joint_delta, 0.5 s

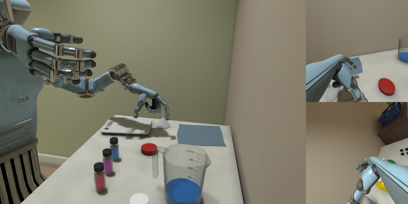R joints 113 71 -58 143 -133 93 3, 528 -35 1176, 56 82 -10, 80 -57 -20, 108, tips 16 23 126, 25 155 127, 7 155 127, -11 156 122, -28 156 103. L joints -14 55 40 134 -124 69 -125, 448 396 856, 17 -42 -89, -89 -46 5, 73, tips 16 -23 126, 16 -155 127, 7 -69 82, -9 -63 71, -21 -61 63. Torso joints 252. Camera 897 -382 1224, -47 82 -32, 87 50 0

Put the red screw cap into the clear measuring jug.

L568449389485494417325501t500500500i501500500m500500499r500500500l500500500
